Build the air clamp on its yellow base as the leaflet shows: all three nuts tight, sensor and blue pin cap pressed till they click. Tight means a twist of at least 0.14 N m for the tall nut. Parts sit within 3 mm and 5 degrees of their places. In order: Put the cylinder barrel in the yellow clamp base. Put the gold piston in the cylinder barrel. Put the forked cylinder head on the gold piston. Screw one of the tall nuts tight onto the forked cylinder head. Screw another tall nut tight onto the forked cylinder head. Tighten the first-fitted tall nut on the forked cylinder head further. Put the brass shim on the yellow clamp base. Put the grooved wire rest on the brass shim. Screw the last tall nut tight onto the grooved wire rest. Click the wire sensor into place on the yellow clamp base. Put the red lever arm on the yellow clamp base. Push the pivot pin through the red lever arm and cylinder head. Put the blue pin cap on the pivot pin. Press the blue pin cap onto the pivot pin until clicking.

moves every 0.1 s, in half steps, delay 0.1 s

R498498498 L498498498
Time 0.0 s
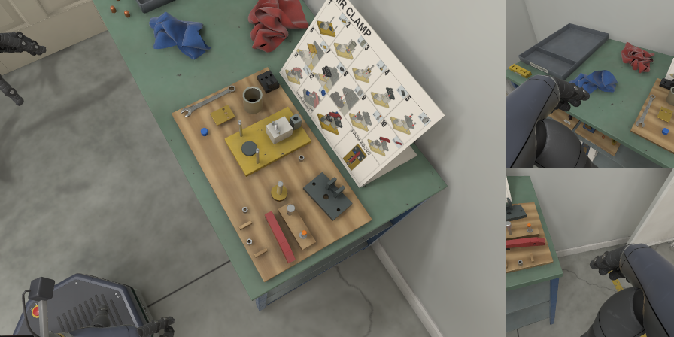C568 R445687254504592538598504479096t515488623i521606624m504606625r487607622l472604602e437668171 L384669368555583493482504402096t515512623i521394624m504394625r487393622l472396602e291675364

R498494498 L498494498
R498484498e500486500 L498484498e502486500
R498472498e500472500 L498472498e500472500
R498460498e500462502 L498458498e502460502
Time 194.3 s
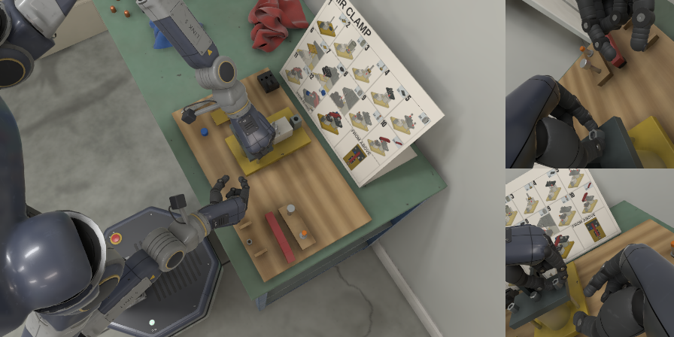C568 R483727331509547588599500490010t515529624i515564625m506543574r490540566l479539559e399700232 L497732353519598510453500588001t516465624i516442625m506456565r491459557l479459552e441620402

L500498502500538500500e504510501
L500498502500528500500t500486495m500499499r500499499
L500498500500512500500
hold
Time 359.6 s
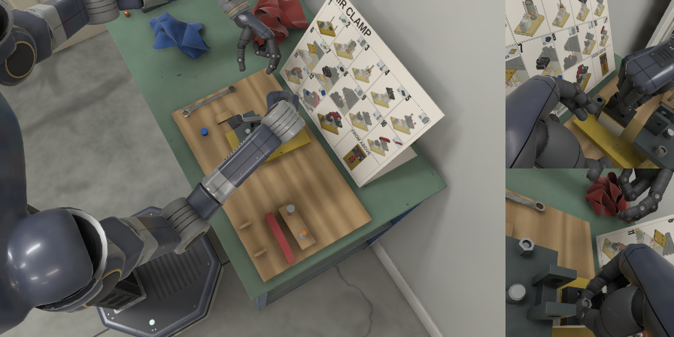C568 R510736375507600501498500600000t514536624i516557625m506545563r489543556l478542551e457710300 L497722407490564424401500514053t515487625i524419626m507419626r490460566l479461559e405681424

R499498496500522500500
R499498496500518500500
hold
hold
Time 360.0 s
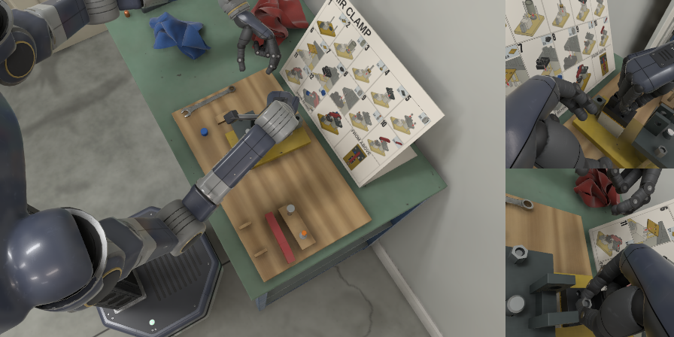C568 R510736375507600500510499599000t514536624i516557625m506545563r489543556l478542551e455711299 L497722407490564424401500514053t515487625i524419626m507419626r490460566l479461559e405681424

R501498496500508500500
R498498498500516500500
R498498498500512498500
hold
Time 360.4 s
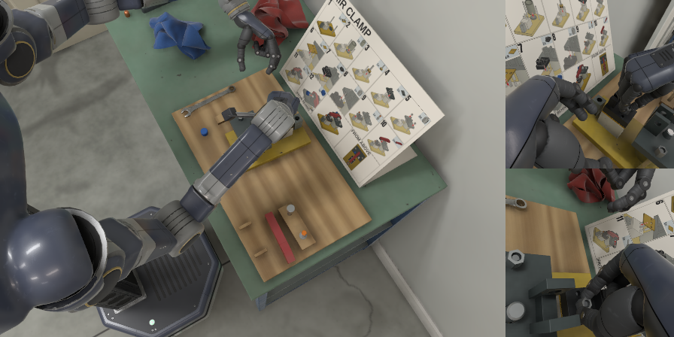C568 R510736375507600499517499598000t513536624i516557625m506545563r489543556l478542551e454712298 L497722407490564424401500514053t515487625i524419626m507419626r490460566l479461559e405681424

Rt511534483i507467482
hold
Rt509527488i505474487
Rt502509497i501491497
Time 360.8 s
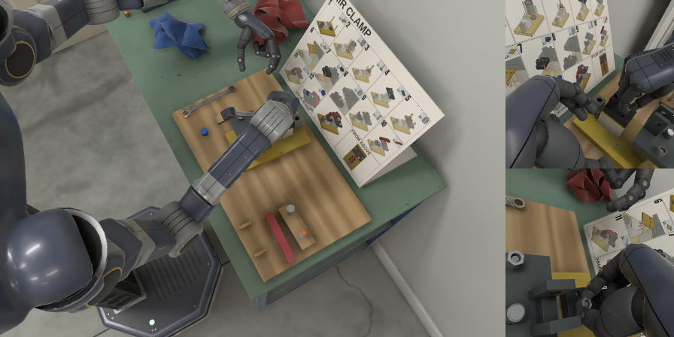C568 R510736375507600499518499598001t514536624i516557625m506545563r489543556l478542551e453712298 L497722407490564424401500514053t515487625i524419626m507419626r490460566l479461559e405681424

Rt499499500i500501500
Rt499498500i500502500
Rt500497500i500503500
Rt501497500i500504500
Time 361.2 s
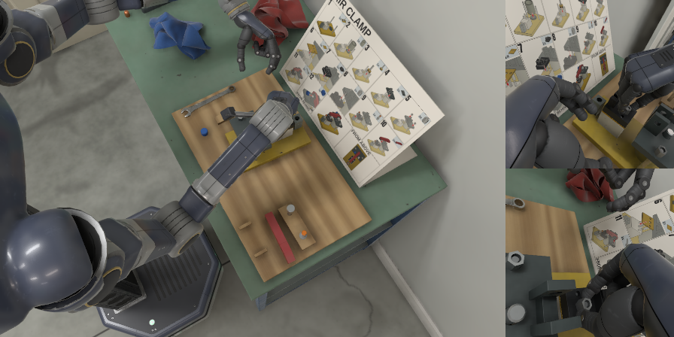C568 R510736375507600499518499598004t513533624i516559626m506545563r489543556l478542551e453712298 L497722407490564424401500514053t515487625i524419626m507419626r490460566l479461559e405681424

Rt501496500i499505500m500498503r500498504l501498503
Rt501497500m500499504r500499503l500499503
Rt501499500i499502500m500500506r500498507l501498505
Rm500500504r500500504l500499503
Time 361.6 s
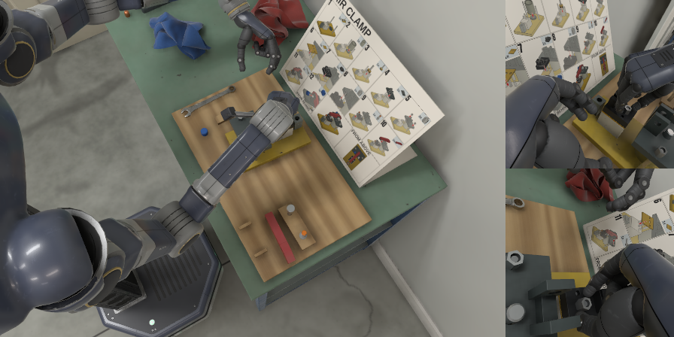C568 R510736375507600499518499598010t514529624i515564626m507544566r490542559l478540554e453712298 L497722407490564424401500514053t515487625i524419626m507419626r490460566l479461559e405681424

Rm500498505r500499503l500500502
Rm500498504r500500502l500500502
Rm500500505r500500502
Rm500500502r500500502
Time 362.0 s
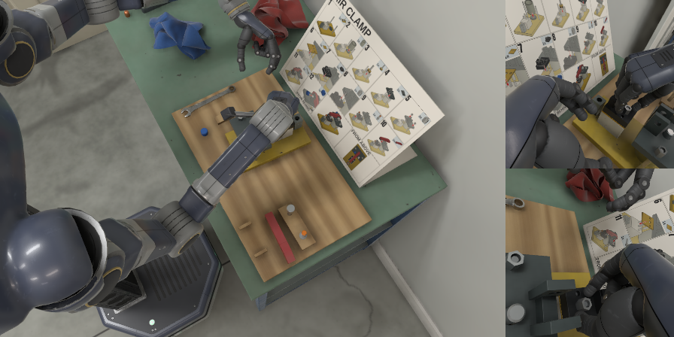C568 R510736375507600499518499598009t514530624i515565626m507542572r490541563l478540557e453712298 L497722407490564424401500514053t515487625i524419626m507419626r490460566l479461559e405681424

R499498496500496500500m500501502r500500502l501500501
R499498496500468500500l501500501
R501500496500438500500
R503498496500422500500r500499501l500500501
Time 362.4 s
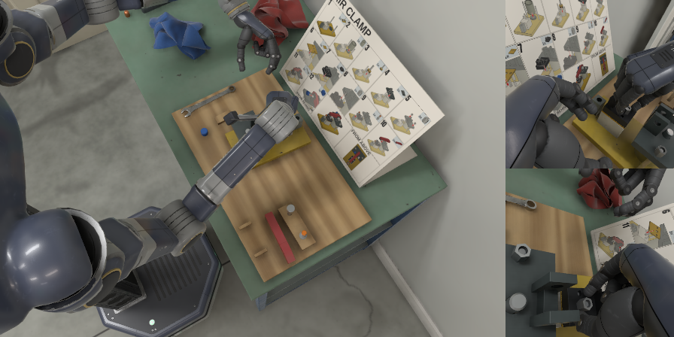C568 R510736375508600500501500600009t514530624i515565626m507543574r490541565l479540559e455711299 L497722407490564424401500514053t515487625i524419626m507419626r490460566l479461559e405681424

R501498496500416502500
R501498496500416502500
R501498496500416500500
R501498496500420500500
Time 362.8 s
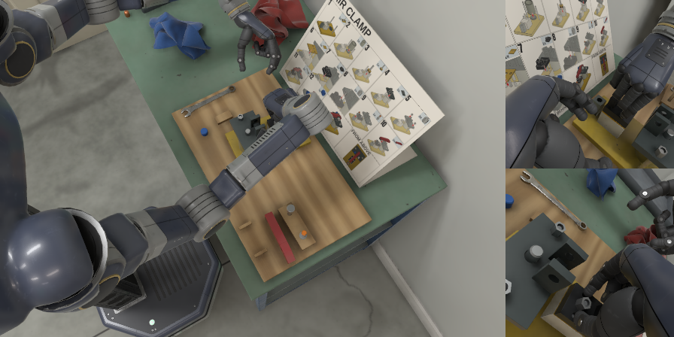C568 R510736375505600504441500581009t514530624i515565626m507543574r490540566l478540559e468702304 L497722407490564424401500514053t515487625i524419626m507419626r490460566l479461559e405681424

R499498494502430500500
R499498496502458500500
hold
R499498496
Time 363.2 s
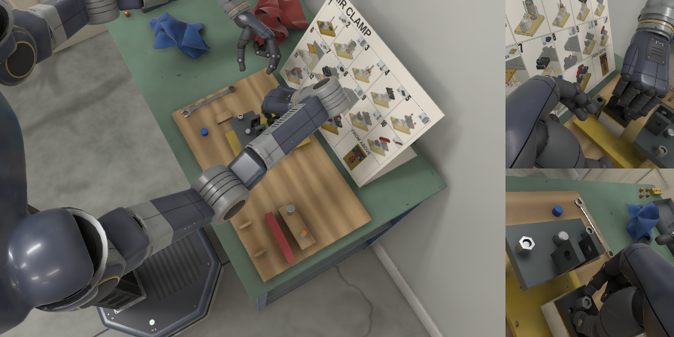C568 R510736375503600506413499550009t514530624i515564626m507543574r490540566l478540559e478690310 L497722407490564424401500514053t515487625i524419626m507419626r490460566l479461559e405681424

hold
hold
hold
R498500498t501504501i501494500
hold
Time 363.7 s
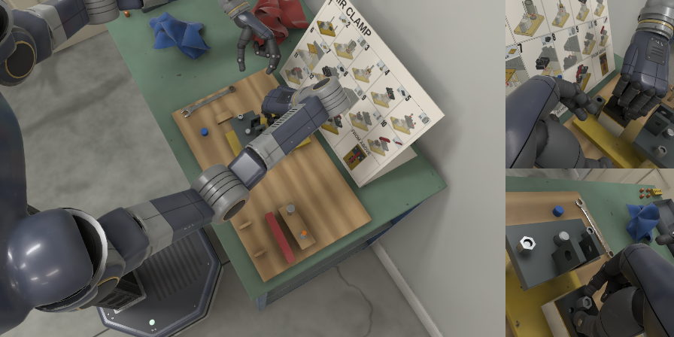C568 R510736375503600506414499550009t514530624i515564626m507543574r490540566l478540559e478690310 L497722407490564424401500514053t515487625i524419626m507419626r490460566l479461559e405681424

Rt501504500i501494500
R498500498500502500500t500506500i501493500
R498500498500510500500t500506499i500499499
R499500496500520500500t500503499i500496498
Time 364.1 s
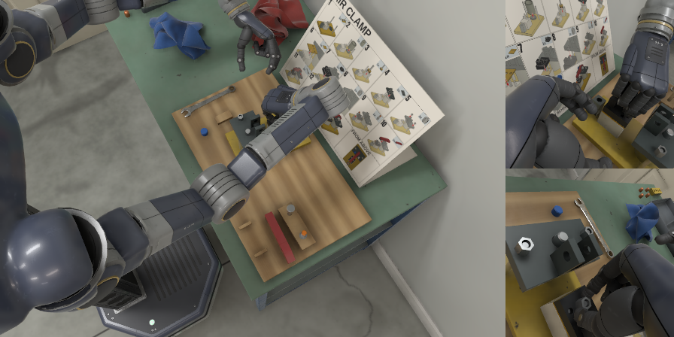C568 R510736375503600506414499552002t515534625i516559627m507543574r490540566l478540559e478690310 L497722407490564424401500514053t515487625i524419626m507419626r490460566l479461559e405681424

Rt501509497i501490496m500500498r500500498l501500499
Rt502513495i503484494m500500497r500500497l501500497
R498498498500502500500t503515495i503482494
Rm500500497r500500497
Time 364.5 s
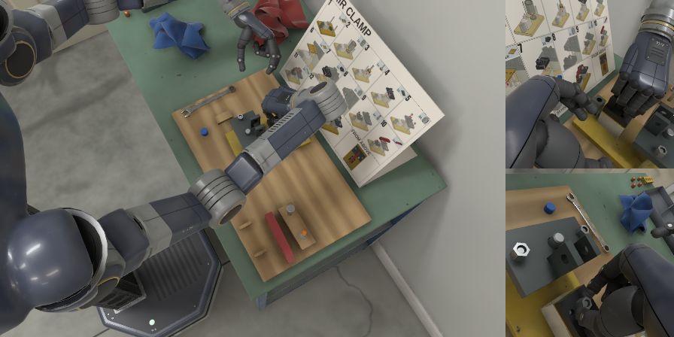C568 R510736375503600506419499558001t514535624i516558625m507543572r490540564l479540558e477693309 L497722407490564424401500514053t515487625i524419626m507419626r490460566l479461559e405681424

Rt503515495m500500497r500500497l501500498
Rm500500497l501500498
R501498496500502498500t504519493i504480492m500500497r500500497l500500498
R500498498500514498500t505530486i506470485m500500497l500500498
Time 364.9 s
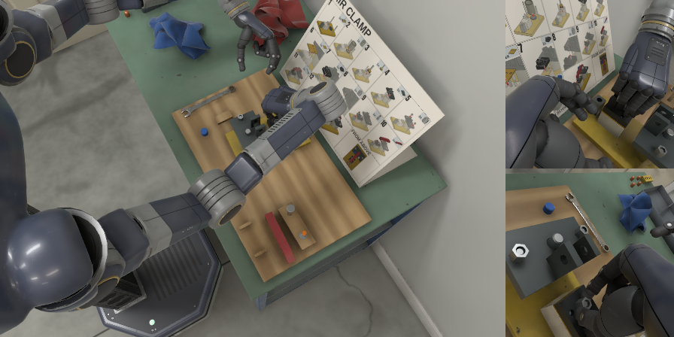C568 R510736375503600506419499559001t514535624i516558626m507544569r490540561l479540555e476693309 L497722407490564424401500514053t515487625i524419626m507419626r490460566l479461559e405681424

R498500498500522500500t506534483i506466481m500500497r500501497l500500498
R497500496500516500500t505535482i503465479m500500497l500501498
Ri506466480m500500497r500501498l500501498
Rt509535482m500501498r500501498
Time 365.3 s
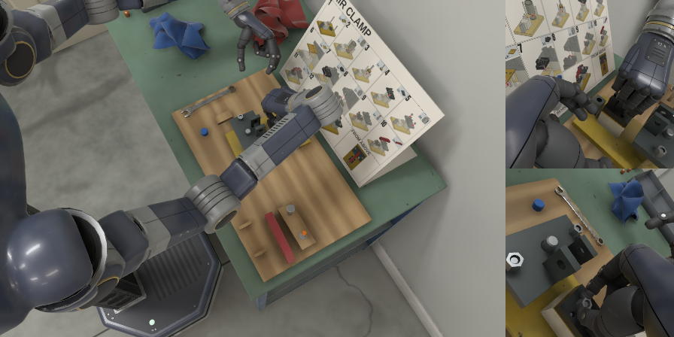C568 R510736375504600505426500568000t512536624i517557625m507544565r490541558l478540553e474696307 L497722407490564424401500514053t515487625i524419626m507419626r490460566l479461559e405681424

Ri507466481m500501498l500501499
R500498498502502500500
R500498498502508500500t510535482r500502499
R500498498500514500500
hold
